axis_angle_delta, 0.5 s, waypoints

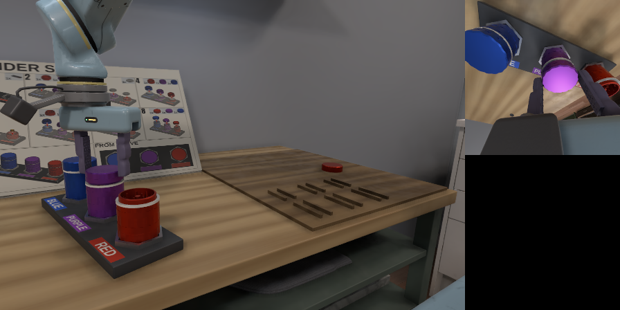R 553 383 91, -1 0 -100, -67 -74 0, 50. Base. Camera 73 430 206, 83 -51 -21, -52 -85 2

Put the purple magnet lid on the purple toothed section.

position: 0.0 0.0 -0.9; gripper: 4.1
base: 0.0 0.0 0.0
